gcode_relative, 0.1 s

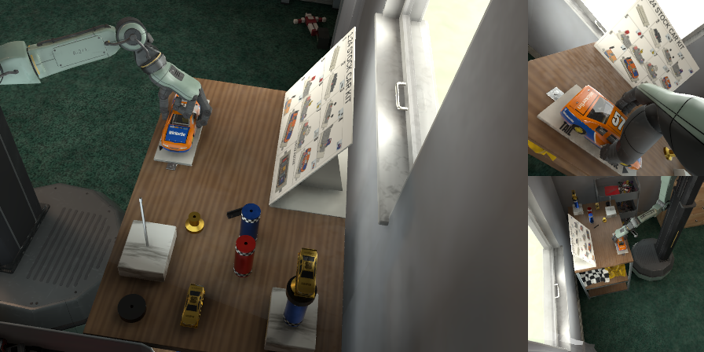R 447 142 828, 0 -17 -99, 100 6 -1, 71, tips 19 11 149, 30 102 150, 8 102 150, -13 51 68. Camera 760 -844 1850, -5 63 -77, 98 18 9

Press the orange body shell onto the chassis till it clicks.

G91 G1 X-0.1 Y-0.2 Z-3.9 A0.0 B0.0 C0.0 S56.7
